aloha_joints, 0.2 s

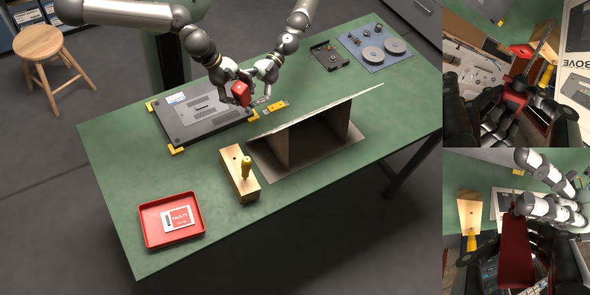R joints 130 27 -112 100 -45 18 67, 615 8 258, 37 46 -81, -37 87 33, 36, tips 0 -29 144, 23 25 146, 0 25 146, -23 23 147. L joints 92 56 -92 112 -19 10 18, 605 31 217, 37 -86 -34, 81 48 -34, 40, tips 0 31 144, 23 -97 134, 0 -27 145, -23 -95 135. Torso joints 652. Base. Camera 1280 -410 1183, -47 25 -85, 45 89 1
[1.613, 0.983, -1.603, 1.961, -0.340, 0.179, 0.320, 0.32, 0.000, 0.031, 0.144, 0.023, -0.097, 0.134, 0.000, -0.027, 0.145, -0.023, -0.095, 0.135, 2.266, 0.479, -1.961, 1.741, -0.790, 0.316, 1.170, 0.29, 0.000, -0.029, 0.144, 0.023, 0.025, 0.146, 0.000, 0.025, 0.146, -0.023, 0.023, 0.147, 0.652, 0.000, 0.000, 0.000]

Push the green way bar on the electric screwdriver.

[1.612, 0.985, -1.603, 1.959, -0.340, 0.181, 0.320, 0.20, 0.000, 0.024, 0.141, 0.023, -0.091, 0.139, 0.000, -0.012, 0.139, -0.023, -0.090, 0.139, 2.268, 0.480, -1.960, 1.743, -0.791, 0.316, 1.170, 0.17, 0.000, -0.006, 0.137, 0.023, 0.011, 0.142, 0.000, 0.012, 0.142, -0.023, 0.013, 0.143, 0.652, 0.000, 0.000, 0.000]
